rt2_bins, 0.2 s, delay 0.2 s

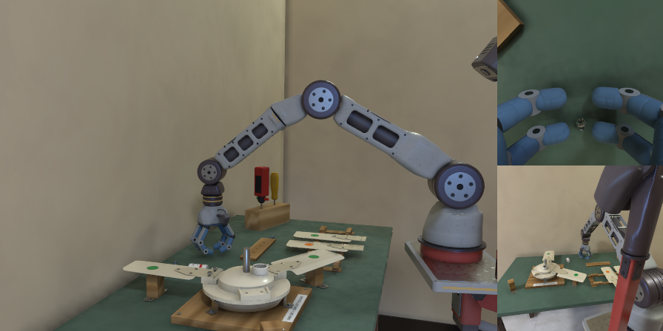R 973 -47 809, 0 -1 -100, 77 64 -1, 21, tips 18 -19 130, 18 18 130, -18 18 130, -18 -18 130. Base. Camera 702 1385 1264, 11 -99 -13, -99 -11 0

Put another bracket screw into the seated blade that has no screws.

0 128 128 124 128 128 128 211 128 129 128 128 128 128 128 128 129 128 128 128 128 128 128
